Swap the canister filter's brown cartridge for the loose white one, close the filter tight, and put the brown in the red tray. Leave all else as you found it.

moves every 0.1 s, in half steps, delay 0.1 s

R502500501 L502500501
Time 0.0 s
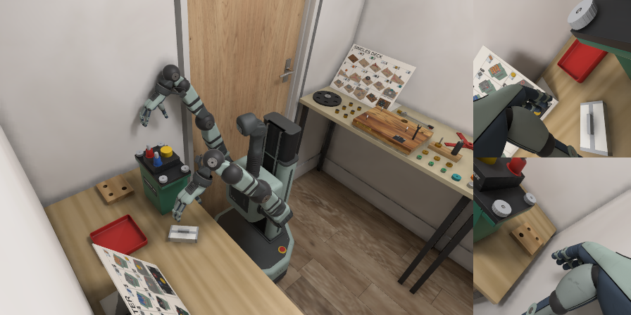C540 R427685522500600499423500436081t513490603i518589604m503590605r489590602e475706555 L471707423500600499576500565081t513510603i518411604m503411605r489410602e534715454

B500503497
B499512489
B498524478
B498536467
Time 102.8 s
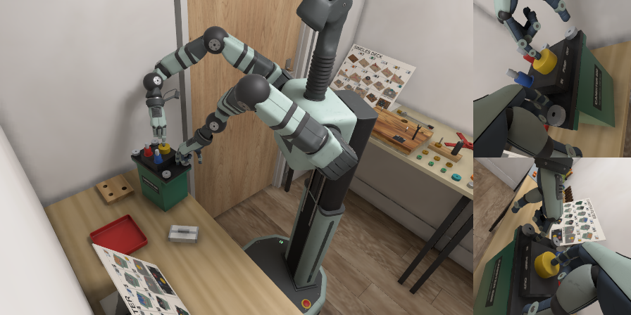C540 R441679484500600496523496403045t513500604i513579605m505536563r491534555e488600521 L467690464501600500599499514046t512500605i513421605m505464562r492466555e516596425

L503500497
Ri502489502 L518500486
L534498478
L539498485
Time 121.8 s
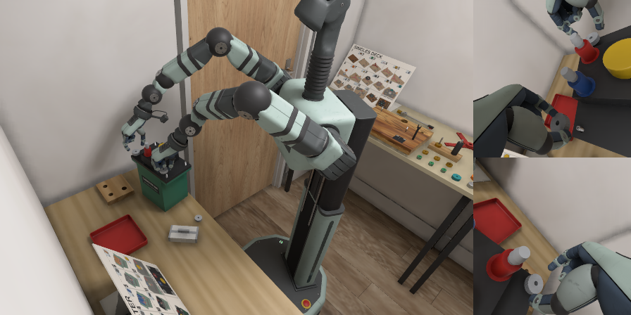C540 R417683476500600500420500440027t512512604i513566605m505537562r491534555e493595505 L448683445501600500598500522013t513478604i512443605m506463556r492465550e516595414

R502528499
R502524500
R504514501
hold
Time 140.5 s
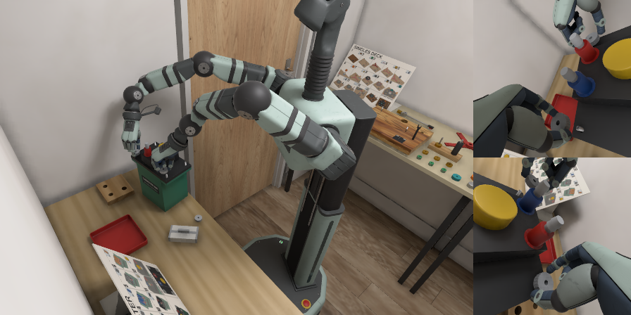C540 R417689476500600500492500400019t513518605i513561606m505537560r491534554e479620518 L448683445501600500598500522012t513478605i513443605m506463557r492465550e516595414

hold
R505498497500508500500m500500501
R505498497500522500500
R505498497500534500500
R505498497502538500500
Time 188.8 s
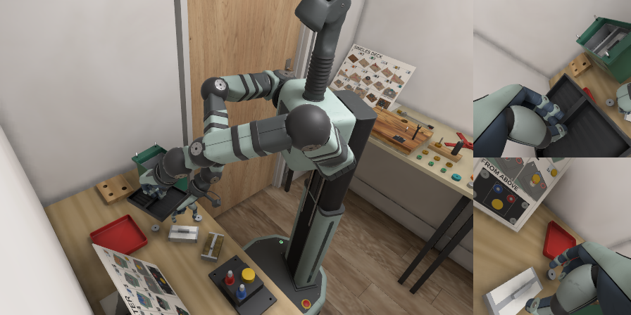C540 R466714420500600500403500474036t513506605i512572606m505536562r492534555e490625479 L455664397500600500586500449004t512470604i520454605m506453605r491464547e541586377

R499530506500534500500
R501530504500530500500
R501522502500524500500
R501514502500516502500
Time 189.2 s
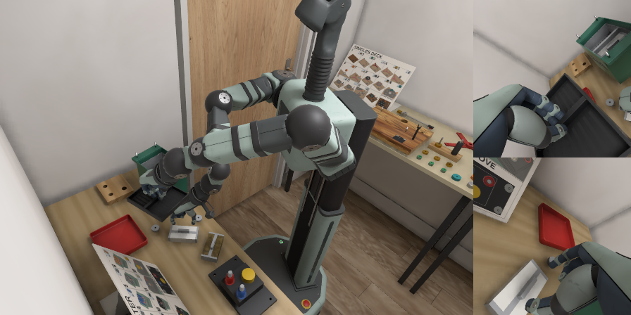C540 R465721420501600500400501500036t513506605i512572606m505536562r492534555e495634471 L455664397500600500586500449004t512470604i520454605m506453605r491464547e541586377

R501506502500508502500
hold
hold
hold
hold
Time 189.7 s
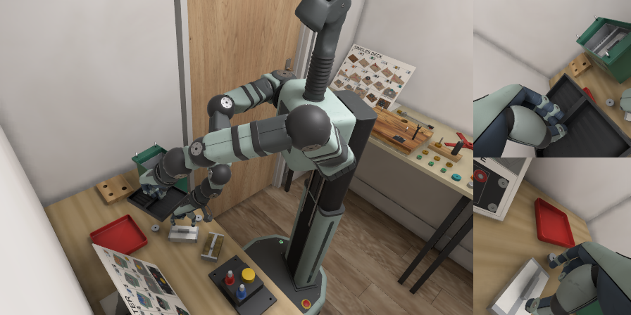C540 R465722420500600500400500504036t513506605i512572606m505536562r492534555e496636470 L455664397500600500586500449004t512470604i520454605m506453605r491464547e541586377

R501510504e497516503
R500524508500498500500
R498534510
R498538508500498500500e500534502
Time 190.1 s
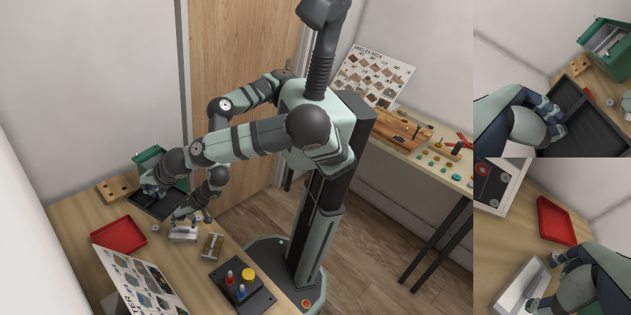C540 R465726421500600500400500503036t513506605i512572606m505536562r492534555e496638471 L455664397500600500586500449004t512470604i520454605m506453605r491464547e541586377

R501532504e499536504
R501522502e502526500
R501510502e502514499
Re500510502
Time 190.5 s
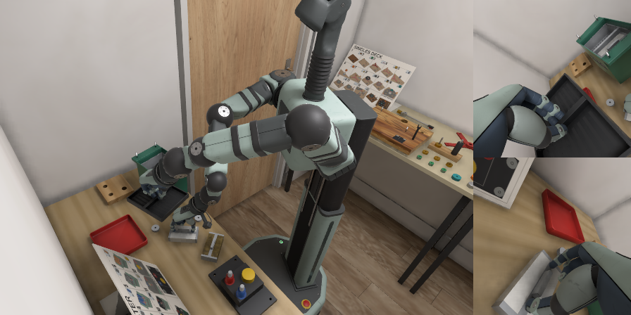C540 R465733422500600500400500502036t513506605i512572606m505536562r492534555e495644471 L455664397500600500586500449004t512470604i520454605m506453605r491464547e541586377

hold
hold
Lt502490497
hold
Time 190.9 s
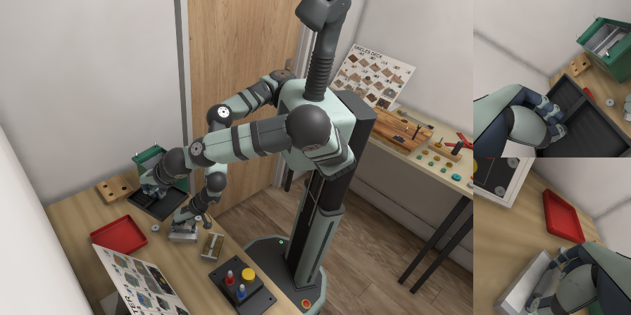C540 R465733422500600500400500502036t513506605i512572606m505536562r492534555e495645471 L455664397500600500586500449004t512470604i520454605m506453605r491464547e541586377

hold
R501498504
hold
hold
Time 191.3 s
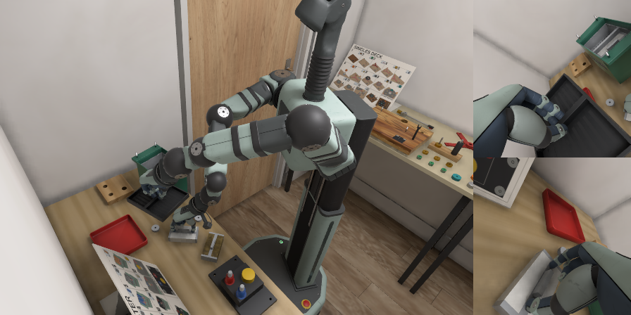C540 R465733422500600500400500502036t513506605i512572606m505536562r492534555e495645471 L455664397500600500586500449004t512470604i520454605m506453605r491464547e541586377

hold
Rt500503500i500499500
Rt500507500i500495500
Rt500510500i500492500
Rt500504500i500490500
Rt500503500i500496500
Rt500503500
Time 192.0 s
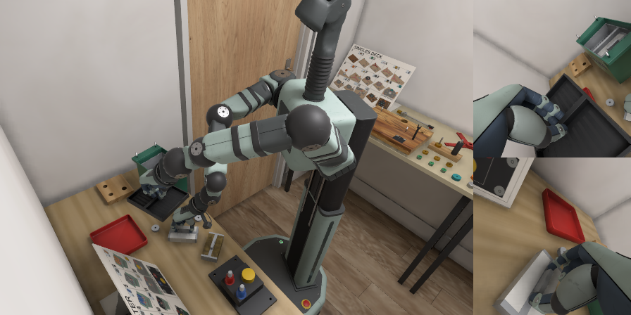C540 R465733422500600500400500502024t513514605i512565606m505536562r492534555e495645471 L455664397500600500586500449004t512470604i520454605m506453605r491464547e541586377

Ri500496499
Rt501507499i501490498m500500498r500500498
R501488502t500507499m500500497
R501472504t500509498i501490498r500500497
R498452510500494500500i501491499m500500497
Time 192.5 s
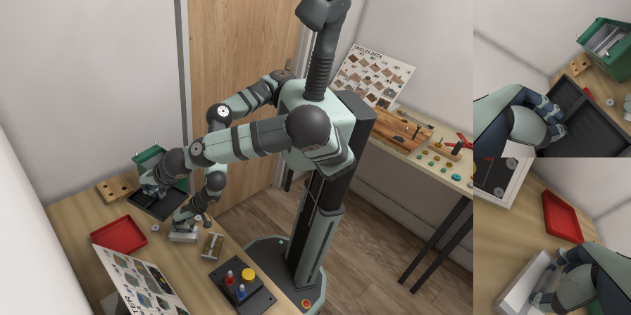C540 R464731422500600500400500502023t513514605i513562605m505536560r492534554e495645472 L455664397500600500586500449004t512470604i520454605m506453605r491464547e541586377

R493430521500486500500m500500497r500500498
R486414530500478500500t501509499r500500498
R485408533500474500500
R483406533500474500500m500500497r500500498
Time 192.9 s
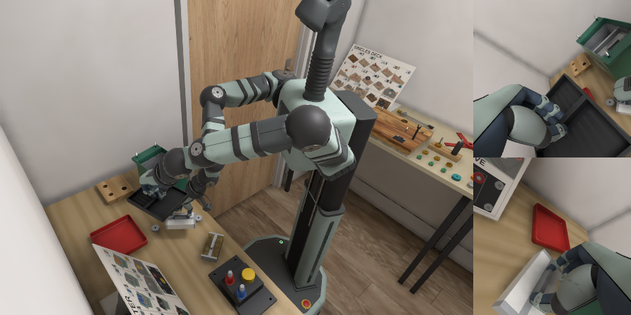C540 R462715426500600500401500490023t512515604i513563605m505536557r492534551e489632479 L455664397500600500586500449004t512470604i520454605m506453605r491464547e541586377

R483404533500472500500
R484404531500472500500r500501498
R483404533500474498500m500501498r500501498e491444578
R480408540500472498500e493454587
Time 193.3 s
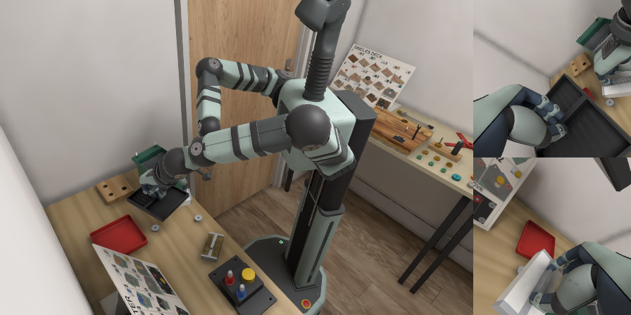C540 R458694433500600500405500469023t513514604i513563605m505537554r492534549e485616495 L455664397500600500586500449004t512470604i520454605m506453605r491464547e541586377

R473416549500470500500e495462594
R466438562500470500500r500501499
R458470578500472500500
R451490589500472500500
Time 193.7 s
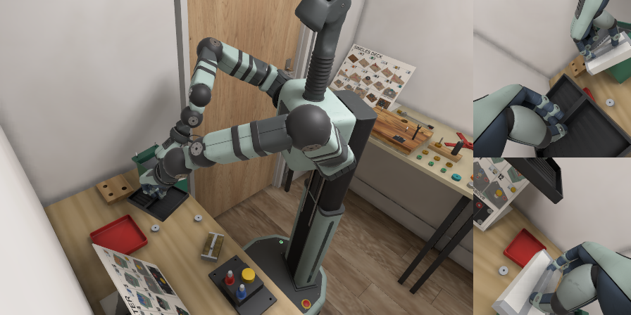C540 R452679444500600500414500449023t513514604i513563605m505538553r492535547e484607515 L455664397500600500586500449004t512470604i520454605m506453605r491464547e541586377

R450498591500472500500
R451498589498472500500
R451498589498472500500e510530583
R457504580500476500500
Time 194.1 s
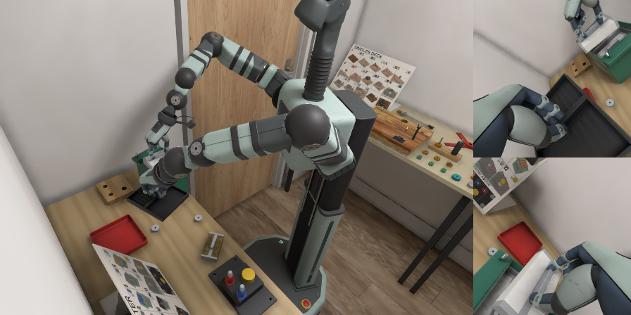C540 R441679464500600500427500432023t513514604i513563605m505538553r492536547e485610538 L455664397500600500586500449004t512470604i520454605m506453605r491464547e541587376

R465514563500480500500
R478522540500486500500
R492526516
R501522502
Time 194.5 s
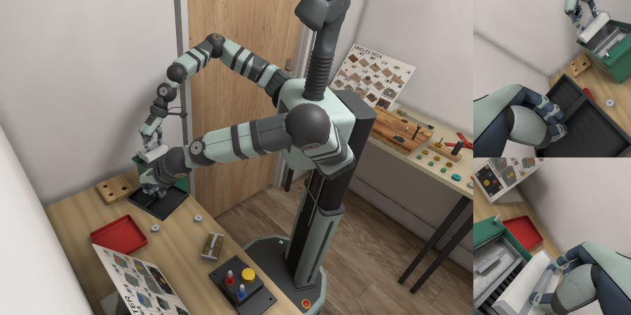C540 R434683476501600500436500423023t513514604i513563605m505538553r492536547e487615549 L455664398500600500586500449004t512470604i520454605m506453605r491464547e541586376

hold
hold
hold
hold
hold
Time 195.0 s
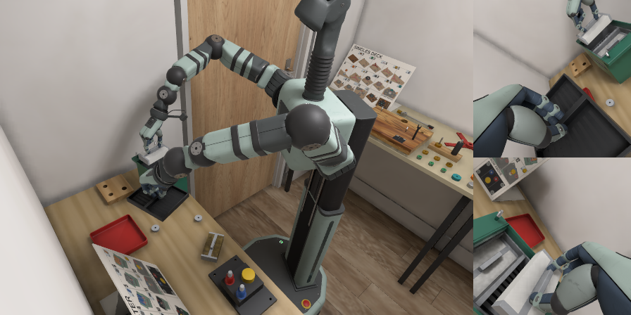C540 R434685476500600500436500423023t513514604i513563605m505538553r492536547e487616549 L455664397500600500586500449004t512470604i520454605m506453605r491464547e541586376

hold
R503498497
hold
hold
hold
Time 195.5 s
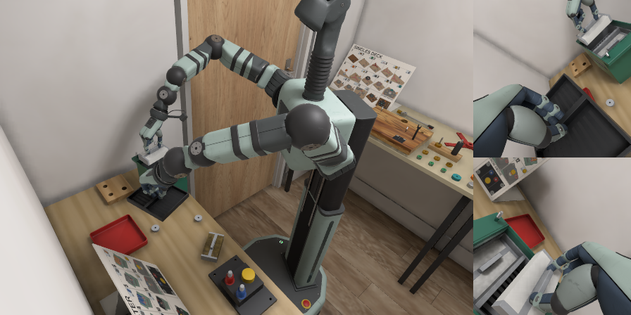C540 R434685475500600500436500423023t513514604i513563605m505538553r492536547e487616549 L455664397500600500586500449004t512470604i520454605m506453605r491464547e541586377

R504508501501500502500
R506518501503500503500
R506522500503500503500
R504524499
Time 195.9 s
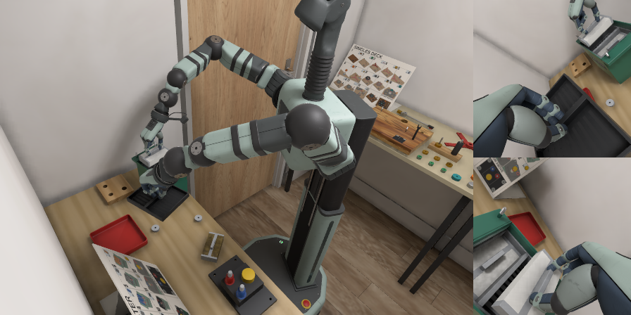C540 R434687475499600502436501423023t513514604i513563605m505538553r492536547e486617549 L455664397500600500586500449004t512470604i520454605m506453605r491464547e541586377

R502524500
R501522502
R502522500
R504524501
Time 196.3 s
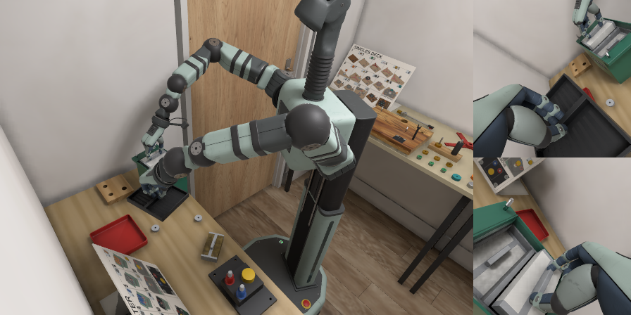C540 R434693475499600502436501423023t513514604i513563605m505538553r492536547e485619548 L455664397500600500586500449004t512470604i520454605m506453605r491464547e541586377

R504528501
R502532500
R502532500e491526494
R502526500
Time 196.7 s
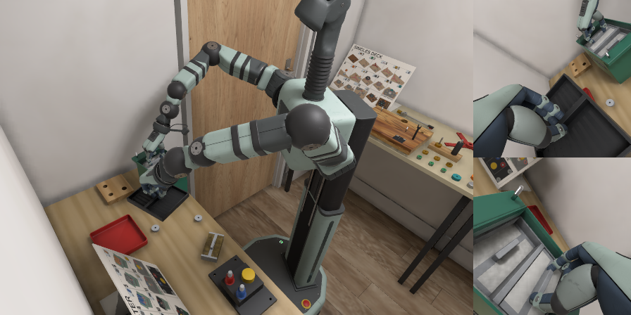C540 R434700475499600502436501423023t513514604i513563605m505538553r492536547e484622547 L455664397500600500586500449004t512470604i520454605m506453605r491464547e541586376

R504516501
hold
R504500501
hold
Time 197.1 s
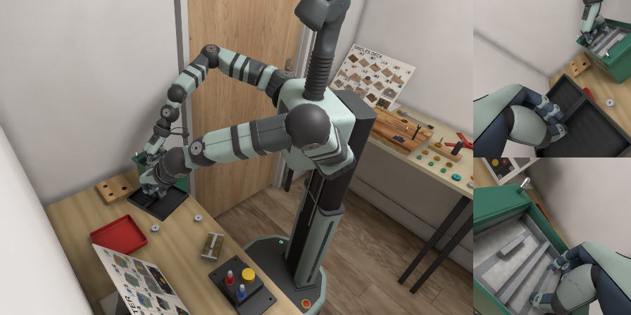C540 R434702475499600502436500423023t513514604i513562605m505538553r492536547e484625547 L455664397500600500586500449004t512470604i520454605m506453605r491464547e541586376

Rt501507499i501493499
Rt500502500i500498500
R502498500498500500500t500499500i500501500
hold
R501496502498500500500t500499500i500501500
R502486500499500498500t500499500i500501500
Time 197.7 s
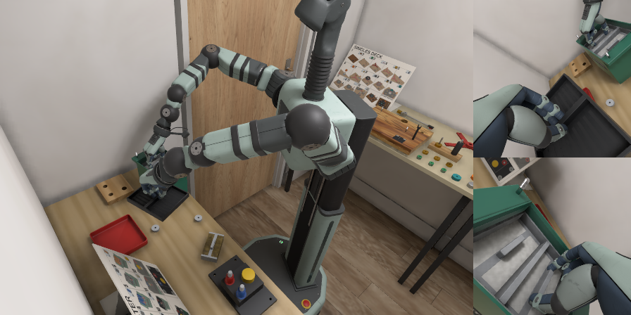C540 R434702475499600501436500423025t513513604i512564606m505538553r492536547e484625548 L455664397500600500586500449004t512470604i520454605m506453605r491464547e541586376

R502474500t500497500i500503500
R502458500t500494500i500507500m500499503r500499502
R502444500t500494500i500507500m500500505r500499504
R504440499t500496500m500500505r500499504
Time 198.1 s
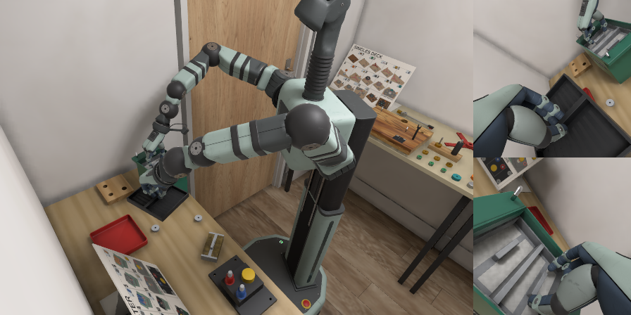C540 R434697476500600500436500423029t512510605i512567606m505537554r492536547e485622548 L455664397500600500586500449004t512470604i520454605m506453605r491464547e541586377

R502442499m500500505r500499505
R502450500m500500504r500499504
R502462500m500500504r500499504
R502478500m500500502
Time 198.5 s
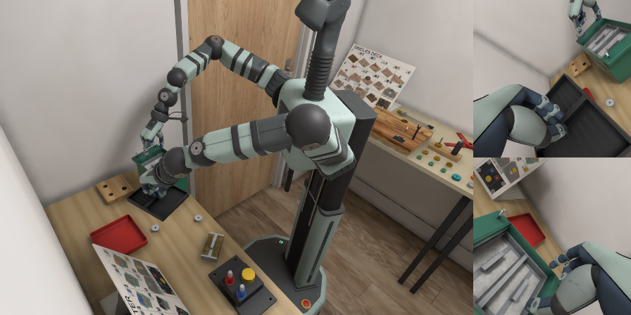C540 R434685475500600500436500423035t512506605i512572606m505537560r492534553e487616549 L455664397500600500586500449004t512470604i520454605m506453605r491464547e541586376

hold
hold
hold
hold
Re503478486
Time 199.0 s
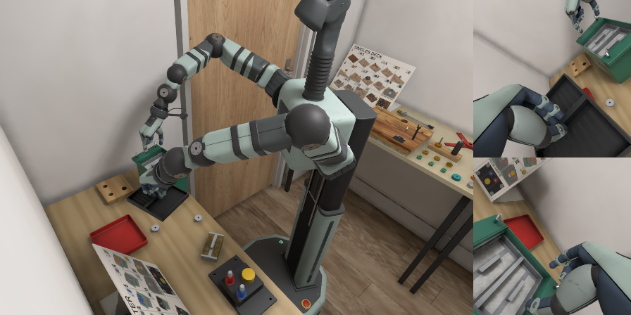C540 R434683475500600500436500423036t512506604i512572606m505537562r492534555e487615549 L455664397500600500586500449004t512470604i520454605m506453605r491464547e541586376

Re508456477
Re511450472
Re510454468
Re511456464
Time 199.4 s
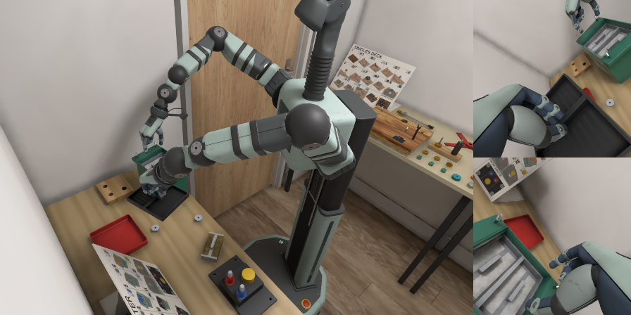C540 R434683475500600500436500423036t512506604i512572606m505537562r492534555e489607545 L455664397500600500586500449004t512470604i520454605m506453605r491464547e541586377

Re510458459
Re511462455
Re512464452
Re511468447
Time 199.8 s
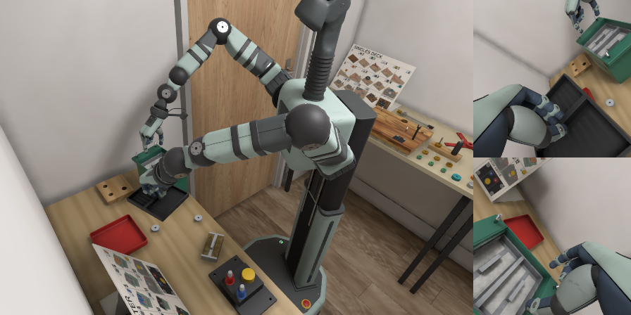C540 R434683475500600500436500423036t512506604i512572606m505537562r492534555e492597537 L455664397500600500586500449004t512470604i520454605m506453605r491464547e541586377

Re510472443
R501500502e511478441
Re509484440
hold
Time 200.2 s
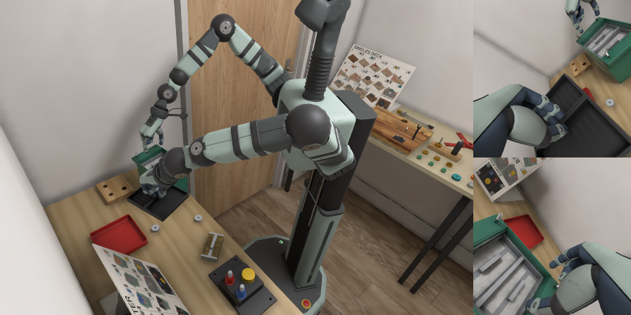C540 R434683475500600500436500423036t512506604i512572606m505537562r492534555e495590525 L455664397500600500586500449004t512470604i520454605m506453605r491464547e541586377

hold
R503500503
hold
hold
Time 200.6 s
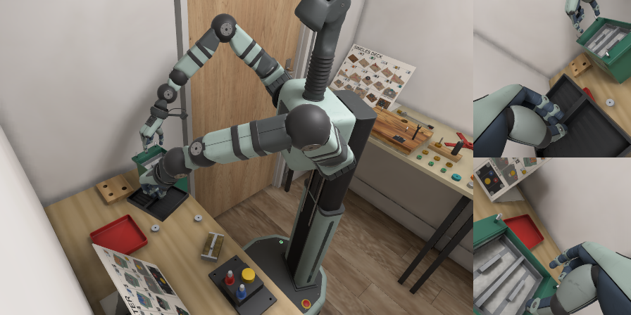C540 R434683475500600500436500423036t512506604i512572606m505537562r492534555e496589521 L455664397500600500586500449004t512470604i520454605m506453605r491464547e541586377

R499496510500502500500
R495492521500506500500
R489490534500508500500 L503496503
R484486548502510500500 L502496507
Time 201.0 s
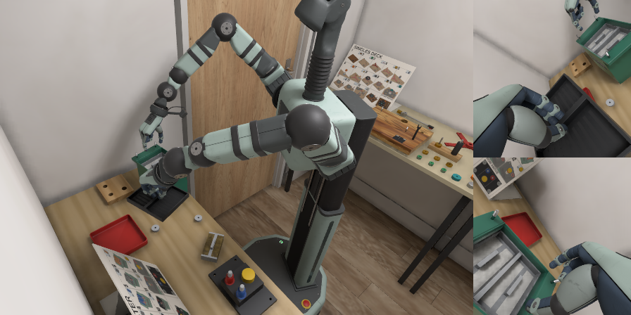C540 R433682478500600500434500425036t512506604i512572606m505537562r492534555e496588522 L455664397500600500586500449004t512470604i520454605m506453605r491464547e541586377

R479484561500514502500 L498496522
R479488567500516502500 L494498542500502500500
R480510563500518500500 L489498567500506500500
R482534555500520500500 L485498585500506500500
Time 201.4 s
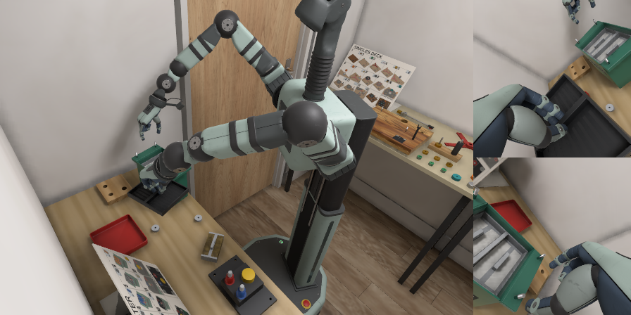C540 R428680491500600500426500433036t512506604i512572606m505537562r492534555e498588528 L454663404500600500586500448004t512470604i520454605m506453605r491464547e540586379

R485554544500520500500 L482500596500506500500
R488564532500518500500 L483500601500506500500
R492568525500516500500 L483500601500506502500
R494568523501516502500 L483500601501506502500e461512550
